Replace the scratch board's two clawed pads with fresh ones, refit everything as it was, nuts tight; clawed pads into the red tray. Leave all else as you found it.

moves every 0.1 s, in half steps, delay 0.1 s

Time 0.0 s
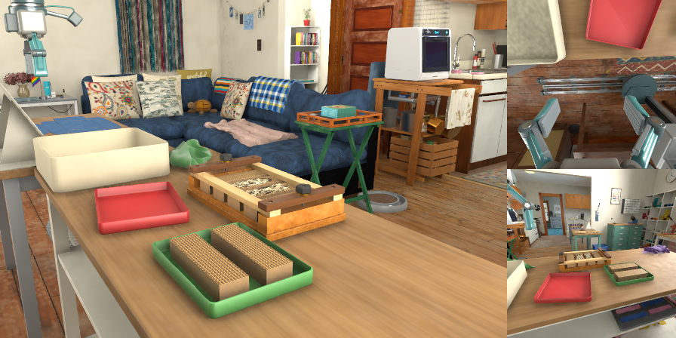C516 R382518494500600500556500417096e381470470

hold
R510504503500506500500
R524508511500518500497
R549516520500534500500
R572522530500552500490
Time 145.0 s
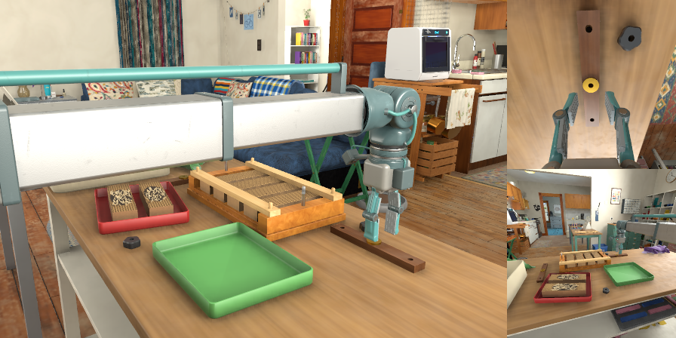C516 R560585440500600500582500557043e540528426

hold
hold
R492514510
R486528517
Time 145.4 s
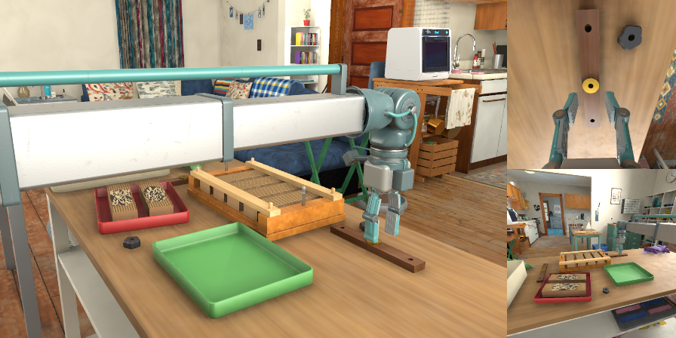C516 R560585440500600500583500556043e540528426

R485538519
R490536515
R496524507
R498514504
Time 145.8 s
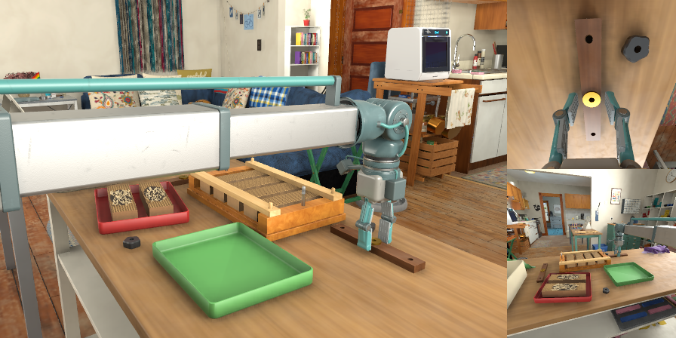C516 R558592443500600500583500556043e538534429

R499504502
R499500502500500500482
hold
hold
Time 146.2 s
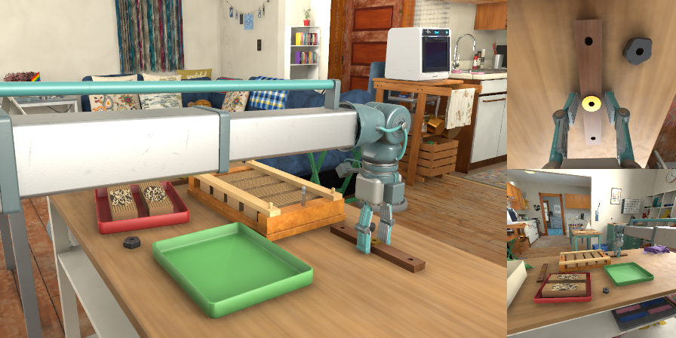C516 R558592443500600500583500556041e537535429

hold
R500500500500500500493
hold
hold
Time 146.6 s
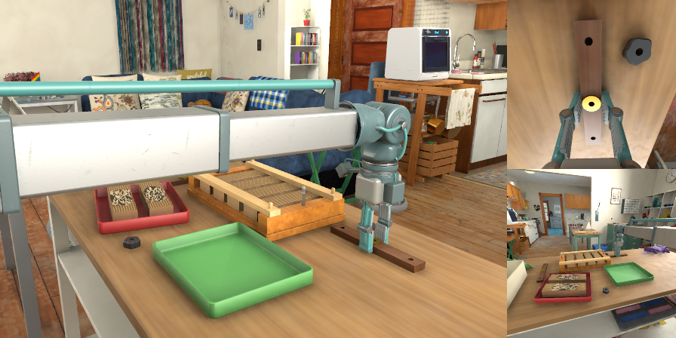C516 R558592444500600500583500556029e537534429

R500500500500500500504
hold
hold
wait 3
R498476499
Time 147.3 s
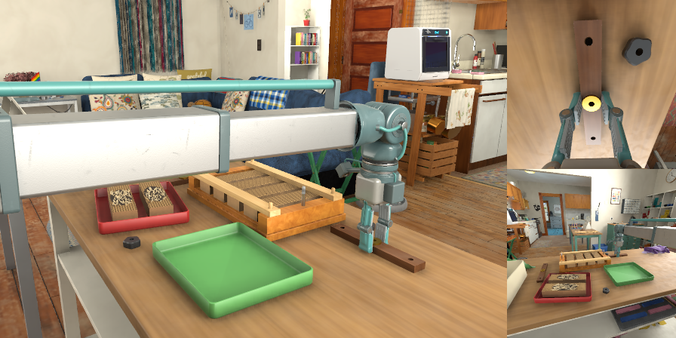C516 R558592444500600500583500556029e537534429

R496450503500506500500
R485416510500520500500
R473398520500538500500
R458398532500558500500
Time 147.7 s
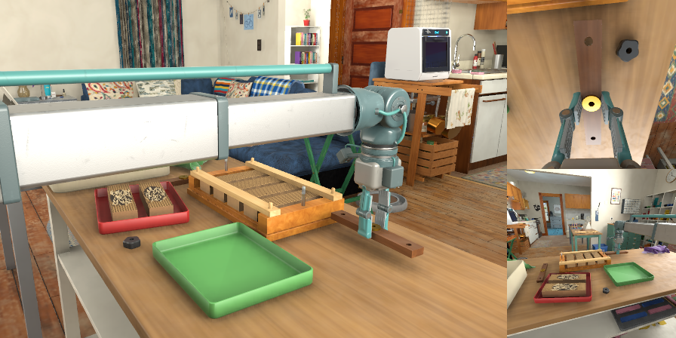C516 R556583444500600500586500550029e537528429

R448412540500574500500
R441432545500586500500
R437446548500590500500
R435460549500594500500
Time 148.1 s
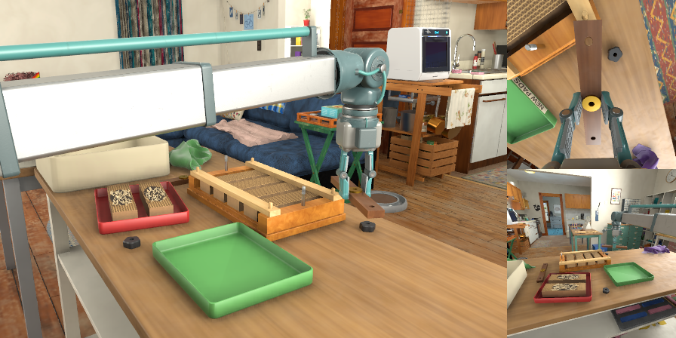C516 R547568451500600500600500508029e529514435

R434470550500596500500
R434480550500596500500
R434488550502596501500
R438498546502588501500
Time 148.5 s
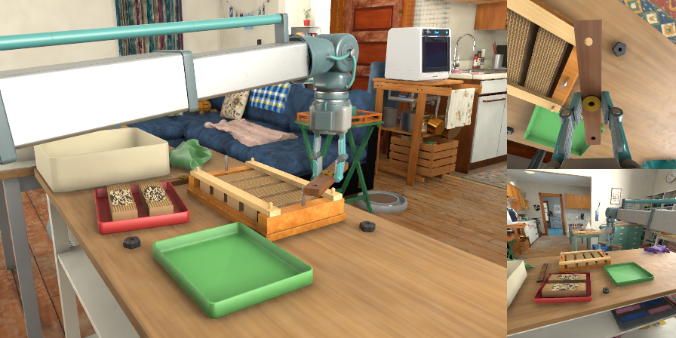C516 R535563460500600500588499452029e518508443

R446506541502576501500
R464518528500554500500
R480526516500532500500
R492522507
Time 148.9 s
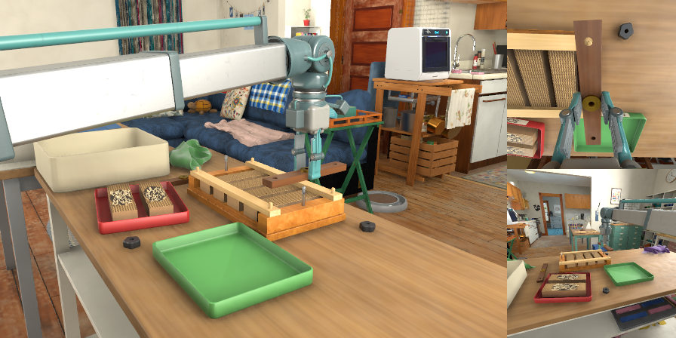C516 R527564467500600500560500420029e510509449

hold
R500502500500502500500
hold
hold
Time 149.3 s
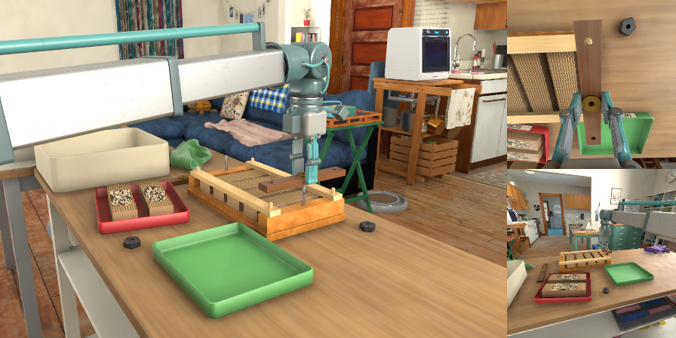C516 R526566467500600500556500417029e509511450

hold
R500500500
R500504500
R500508500
R500512500
R500514500
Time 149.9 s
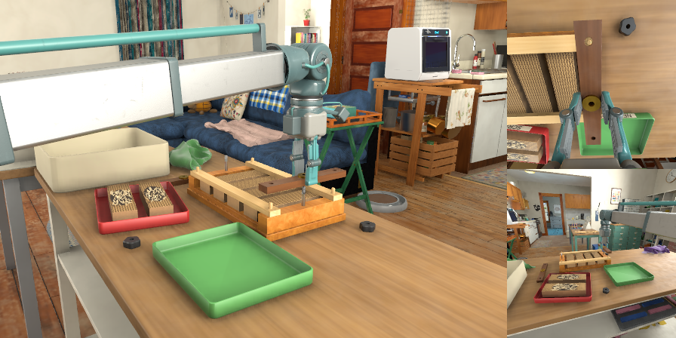C516 R526567467500600500556500417029e509512450

R500514500
R500514500
R500514500
R500514500
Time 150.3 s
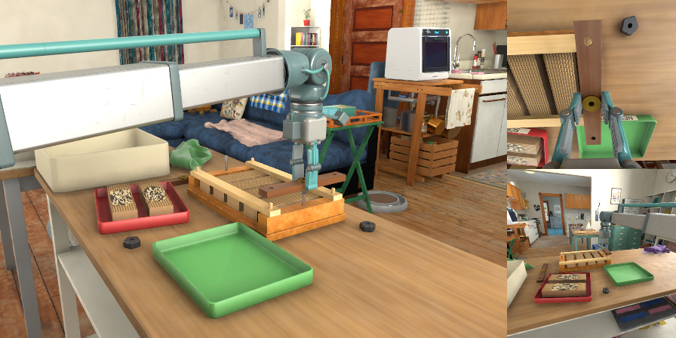C516 R526570467500600500556500417029e509514450

R500514500
R500514500
R500514500
R500514500
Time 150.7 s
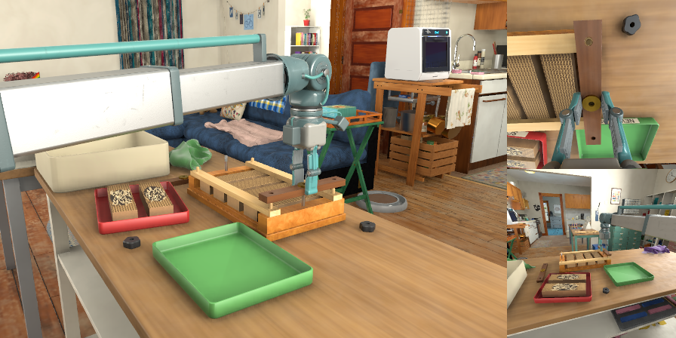C516 R526572467500600500556500417029e509517450

R500514500
R500514500
R500512500
R500510500
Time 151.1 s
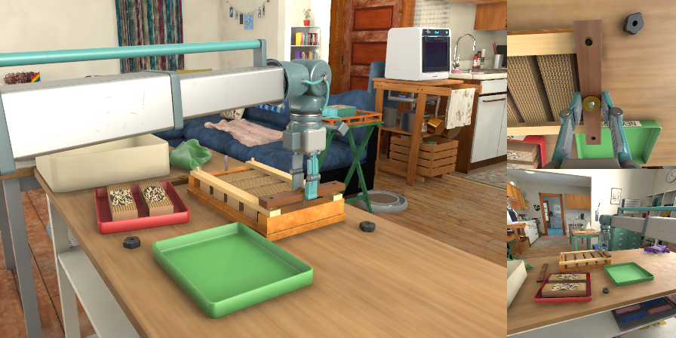C516 R526575467500600500556500417029e509519450

R500506500
R500504500
hold
hold
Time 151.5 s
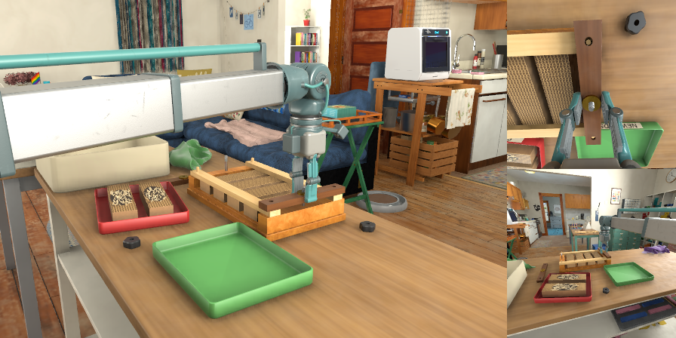C516 R526576467500600500556500417029e509520450

hold
R500500500500500500512
hold
hold
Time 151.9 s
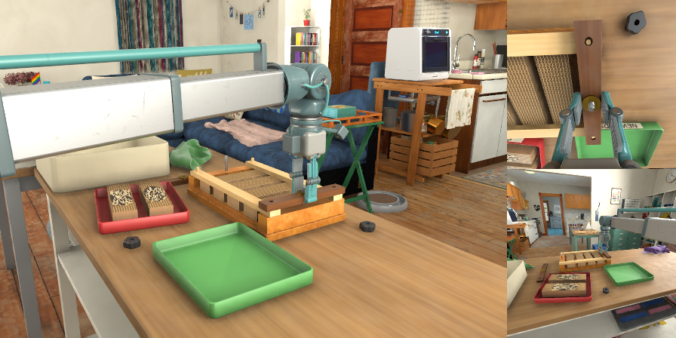C516 R526576467500600500556500417034e509520450

hold
hold
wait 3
R500484500
R500466500
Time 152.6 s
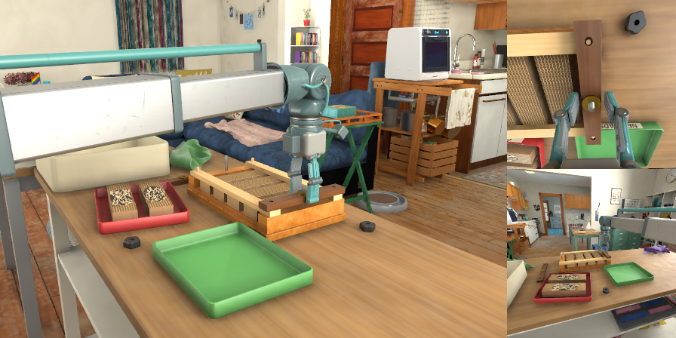C516 R526576467500600500556500417041e509520450

R497450501
R492444507
R471450528
R449462552
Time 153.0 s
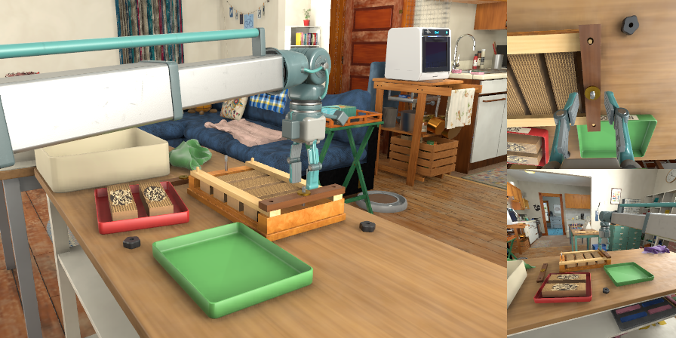C516 R525568468500600500556500417041e508514450

R421474578
R403482595
R393490604
R391496607
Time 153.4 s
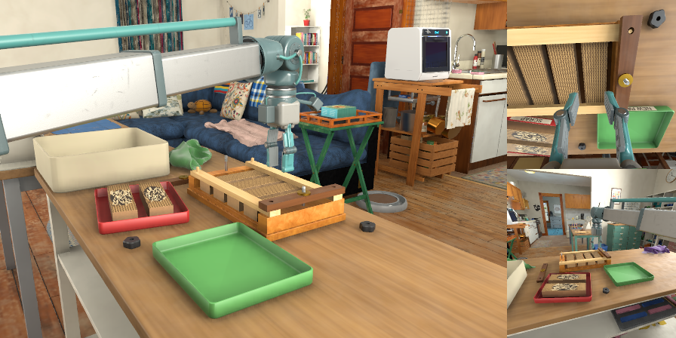C516 R512563482500600500556500417041e498509460

R391502607
R391506607502500501503
R391510607
R391512607
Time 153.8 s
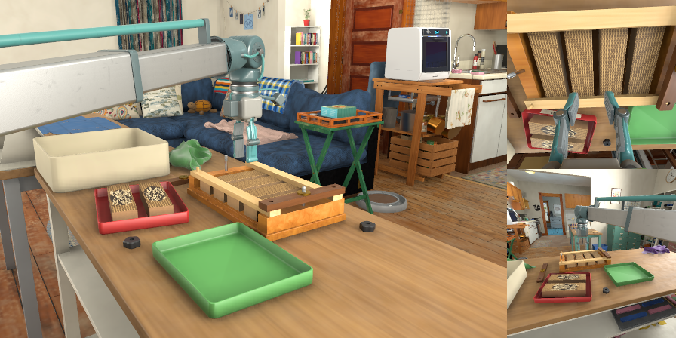C516 R492563501500600500556500417044e481508478

R392516605
R392518605
R394524606
R394528606
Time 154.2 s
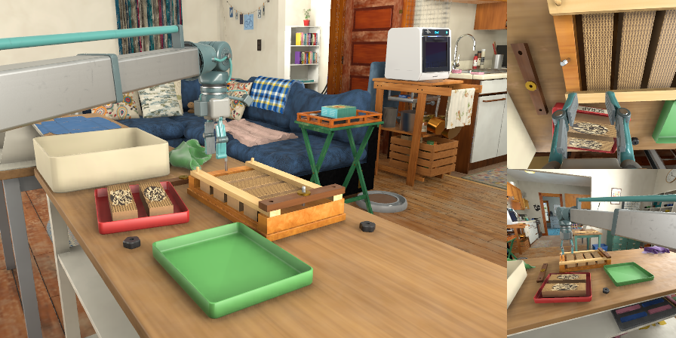C516 R473566519500600500556500417045e465511495

R396538603
R399548598
R411562588
R425568575
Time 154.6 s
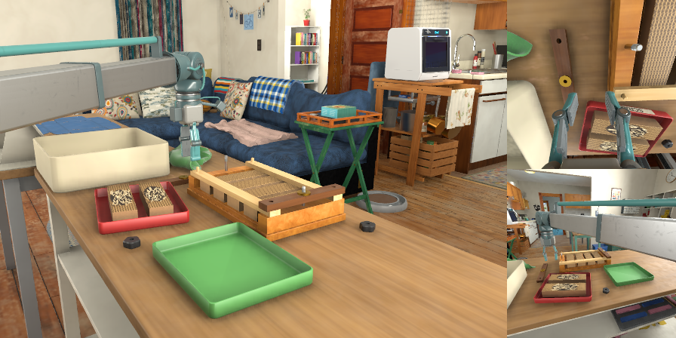C516 R455573537500600500556500417044e448516512

R450566550
R471556528
R488534509
hold
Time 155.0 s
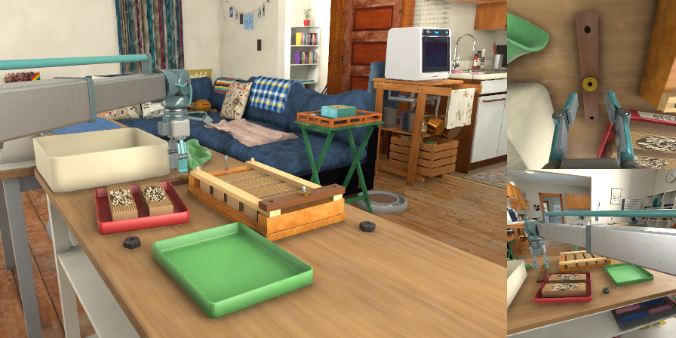C516 R447584546500600500556500417044e439526522

hold
hold
hold
R512514507
R520528513
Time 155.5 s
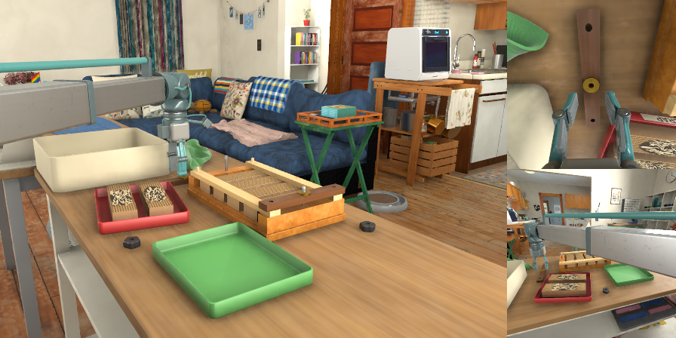C516 R446585546500600500556500417044e439528522

R522538514
R515536510
R506524506
hold
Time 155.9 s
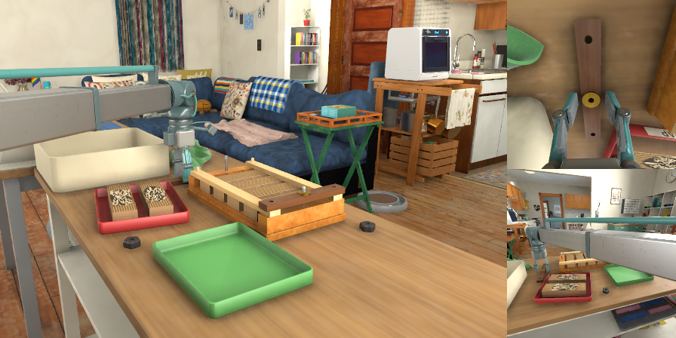C516 R450591548500600500556500417045e442533524

hold
R500500500500500500480
hold
hold
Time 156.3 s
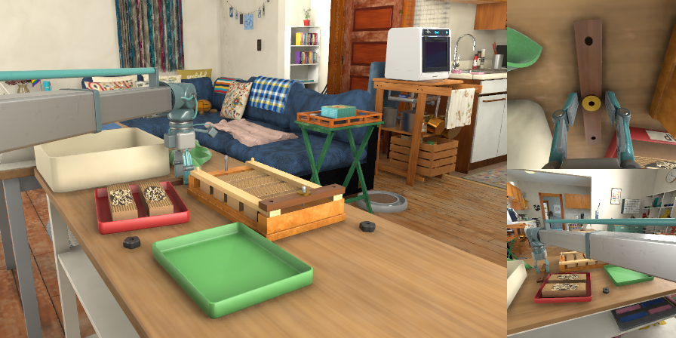C516 R450592548500600500556500417042e442534524

hold
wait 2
R500500500500500500493
hold
R500500500500500500504
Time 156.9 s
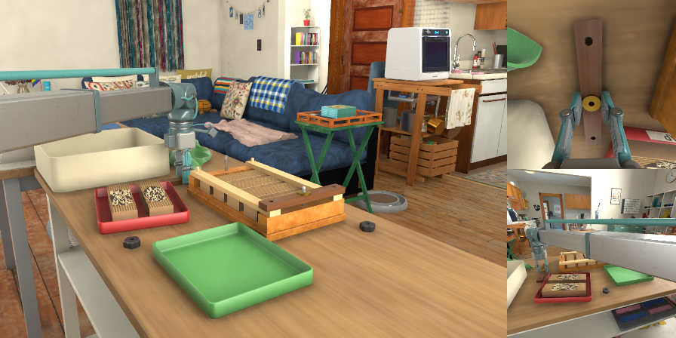C516 R450592548500600500556500417029e442534524

hold
hold
hold
hold
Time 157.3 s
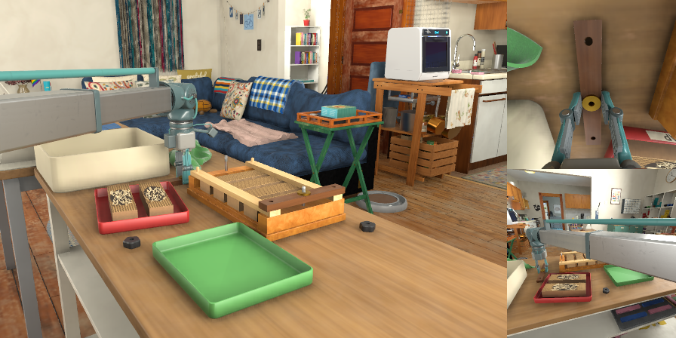C516 R450592548500600500556500417029e442534524

hold
R501480498
R504458497
R522426489
R540406481
R567400468
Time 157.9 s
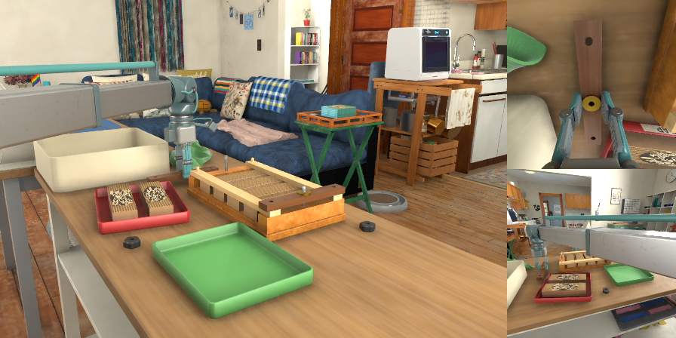C516 R451586548500600500556500417029e443529524

R587406458
R602420451
R606436451
R598456453
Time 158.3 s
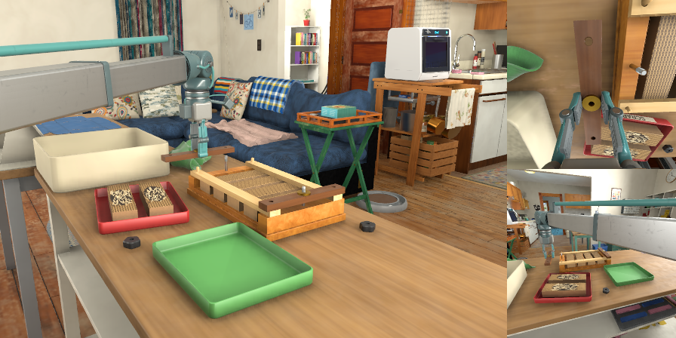C516 R467568540500600501556501417029e460512516

R583476461
R555498475
R531514485
R512516495
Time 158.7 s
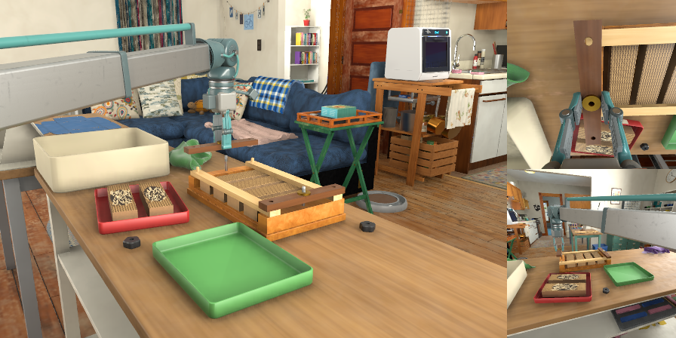C516 R480564534500600500556501417029e469509511

R504510497
hold
hold
hold
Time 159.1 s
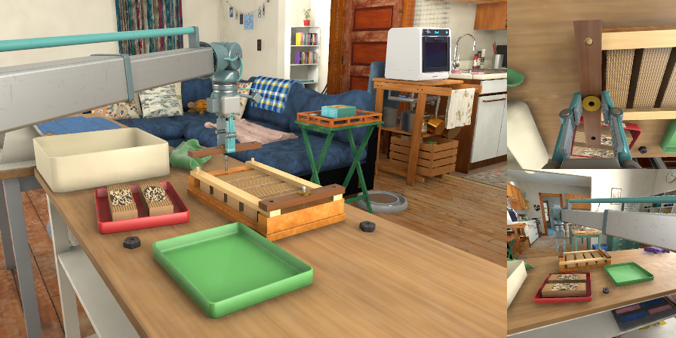C516 R481566533500600500556500417029e470511511

hold
R499502502
R499506502
R499510502
R500512500
R500514500
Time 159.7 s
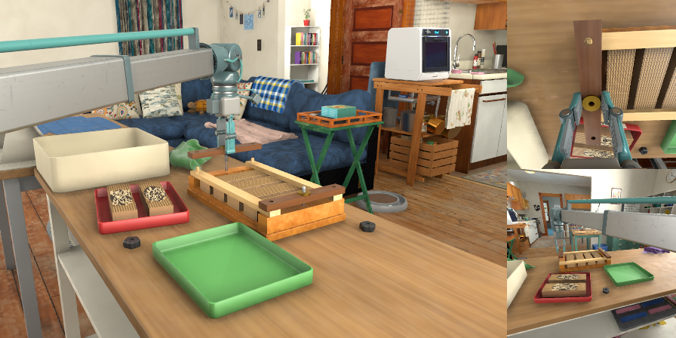C516 R481567534500600500556500417029e470512511

R500514500
R500514500
R500514500
R500514500
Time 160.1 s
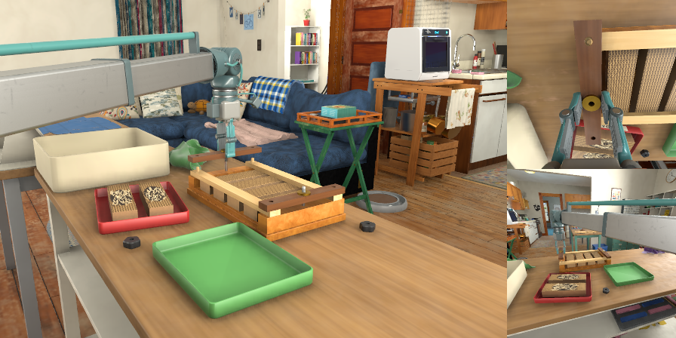C516 R481570534500600500556500417029e470515511

R500512500
R500512500
R500512500
R500514500
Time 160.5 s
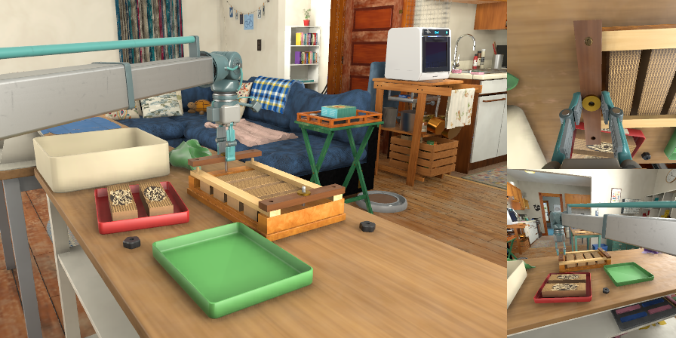C516 R481572534500600500556500417029e470516511

R500514500
R500514500
R500512500
R500510500
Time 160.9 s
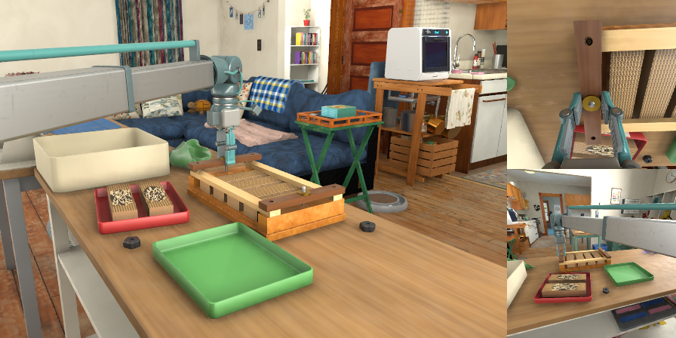C516 R481575534500600500556500417029e470519511

R500508500
hold
hold
hold
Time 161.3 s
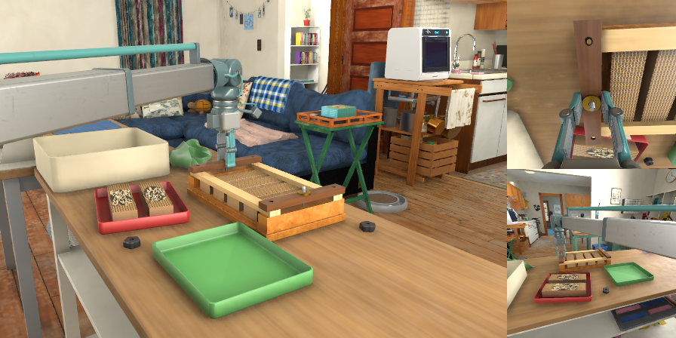C516 R481576534500600500556500417029e470520511

R498500499500500500512
hold
hold
hold
hold
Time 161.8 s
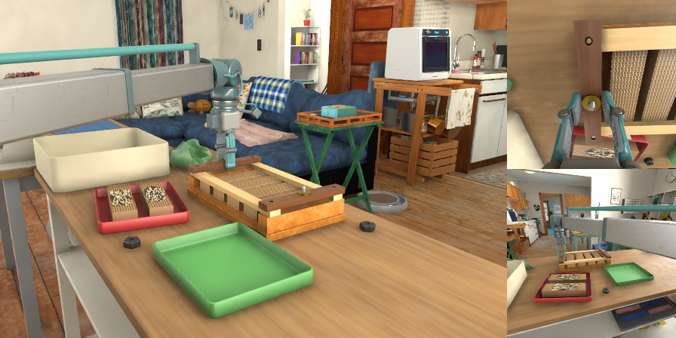C516 R481576534500600500556500417038e470520511

hold
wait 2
R500484500
R501466498
R503450499500498500500
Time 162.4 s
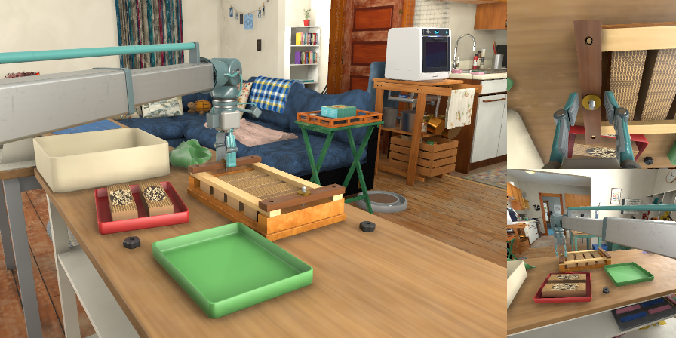C516 R481575534500600500556500417042e470520511

R507444495500496500500
R527448480500486500500
R547456460500474500500
R573466437500460500500
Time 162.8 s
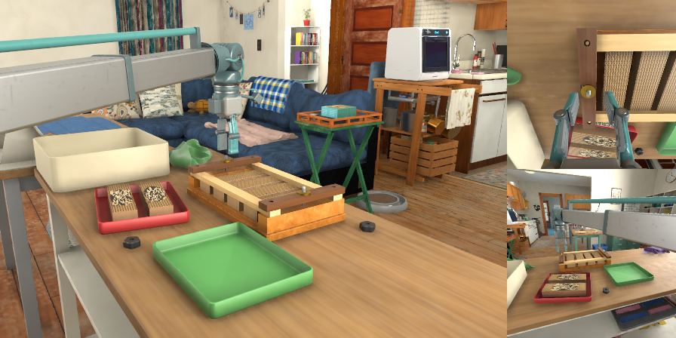C516 R483566532500600500560500420041e471511510

R587472424500450500503
R595478417498446499500
R598484417498444499500
R600488418500444500500
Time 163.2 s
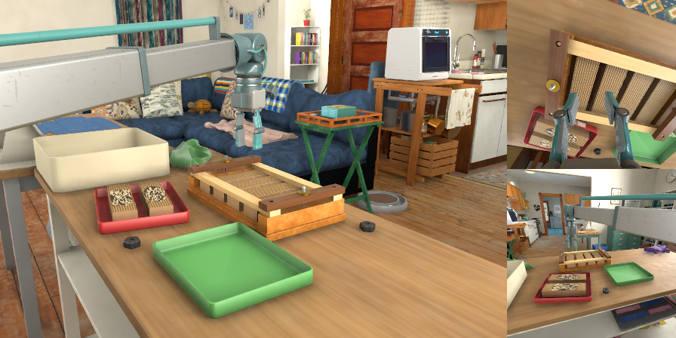C516 R499561518500600500581500441045e484507499

R600492418500444500500
R598496417500444500500
R599502415498444499500
R599506415500444500500
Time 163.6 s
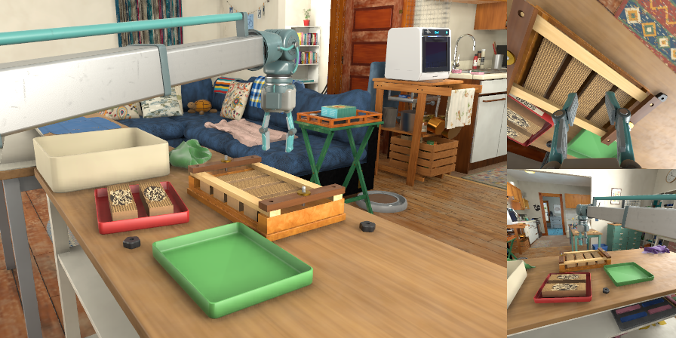C516 R516559504500600500596500472044e499505485

R599510415500444500500
R598514417500444500500
R597520418498444499500
R597528418498444499500
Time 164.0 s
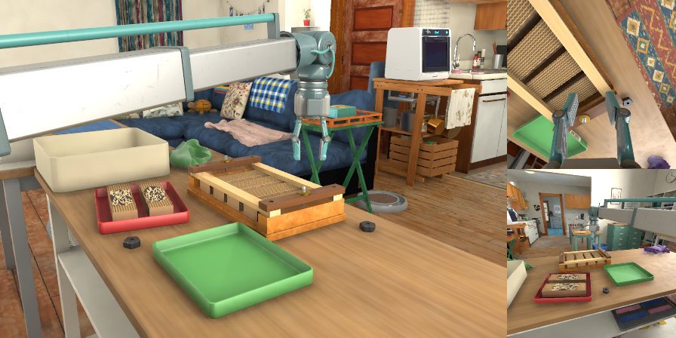C516 R534561489499600500600501506044e515506472

R597538418500444500500
R593550421500446500500
R588564427501450498500
R572580439501458498500
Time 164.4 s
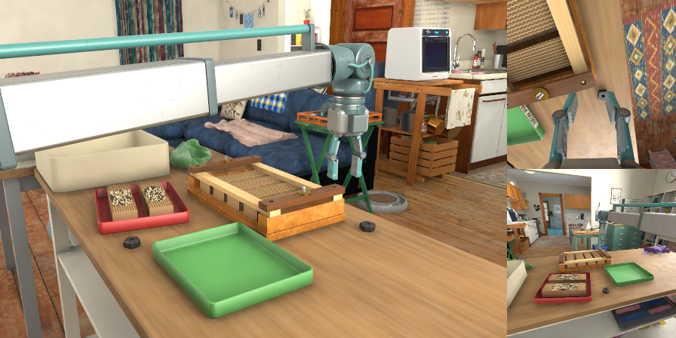C516 R550568475499600500592501538044e531512459

R555588453500468500500
R534580471500480500500
R518564485
R506536494
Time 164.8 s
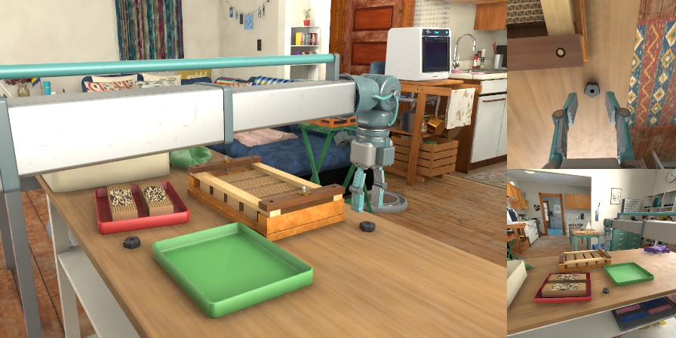C516 R560584467499600500583500555044e541527450

R501516498
hold
hold
R500514500
R500526500
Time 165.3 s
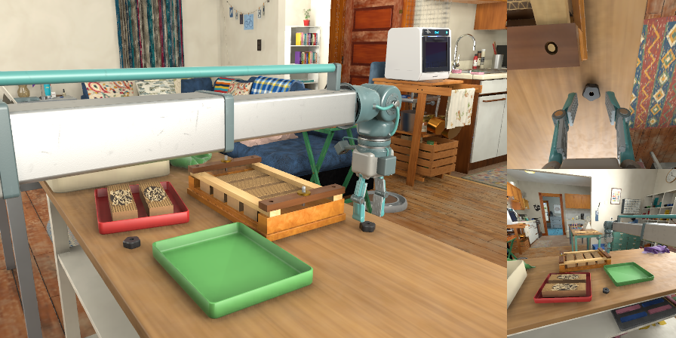C516 R560586466500600500583500555045e541529450

R500536500
R500532500
R500520500
hold
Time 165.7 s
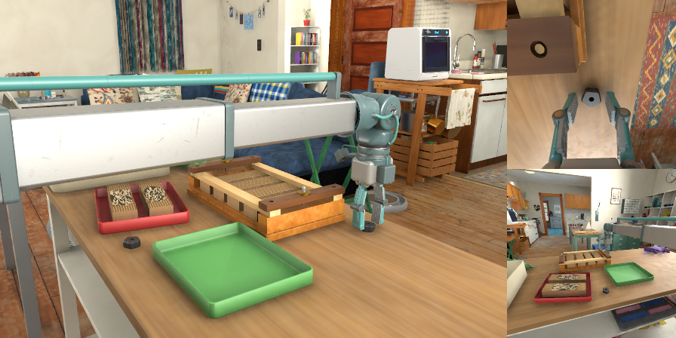C516 R560591466500600500583500555045e541533450

hold
R500500500500498500483
hold
hold
hold
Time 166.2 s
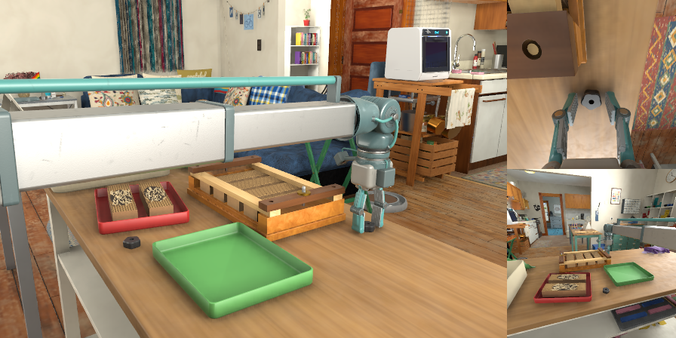C516 R560592466500600500583500556040e541535450

hold
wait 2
R500500500500500500494
hold
hold
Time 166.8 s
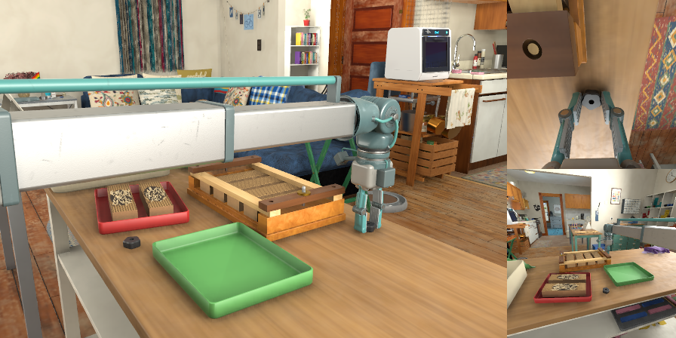C516 R560592466500600500583500556031e541534450

hold
hold
R499480502
R495458502500496500500
R483432502500480500500
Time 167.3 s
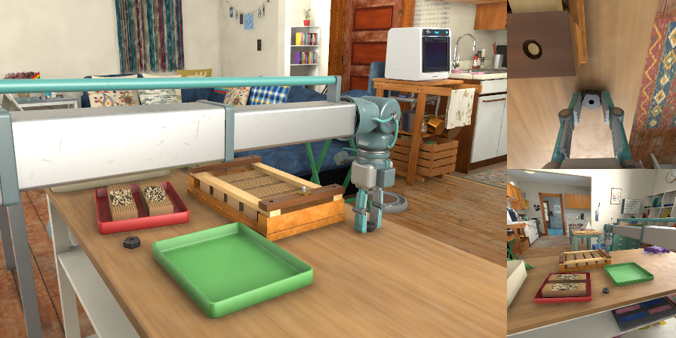C516 R560591466500600500583500556031e541532450

R469418499500460500500
R454416500500440500500
R445426500500428500500
R440438501500420500500
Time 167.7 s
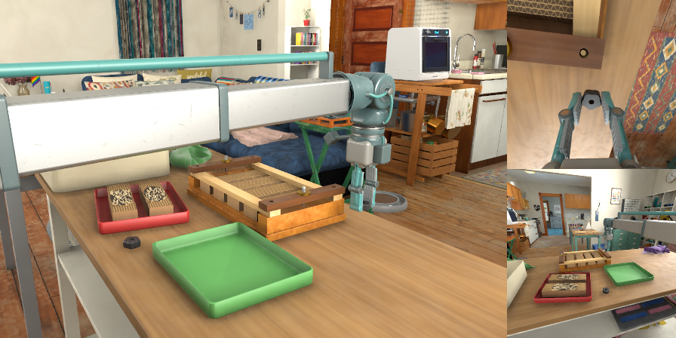C516 R556579467500600500570500571031e537522450

R436450501500416500500
R433458502500414500500
R432462504500412500500
R433468502500412500500
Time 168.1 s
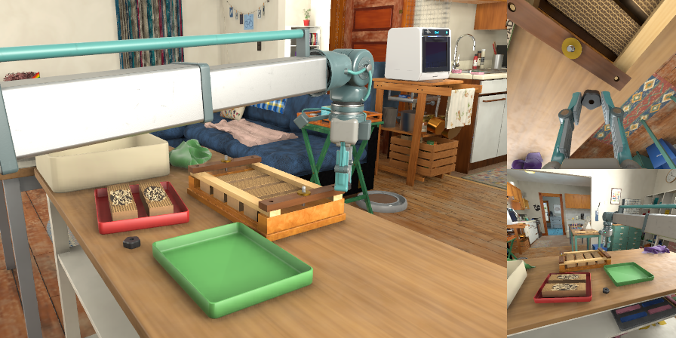C516 R544569467500600500527500596031e526513450

R433472502500412500500
R436476501500416500500
R443480501500424500500
R456486501499440502500
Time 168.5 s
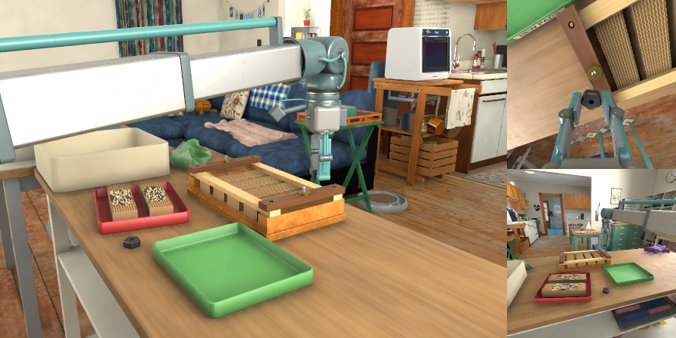C516 R533563467500600500474500597031e515509450

R470492502499458502500
R483496502500476500500
R493498501500490500500
hold
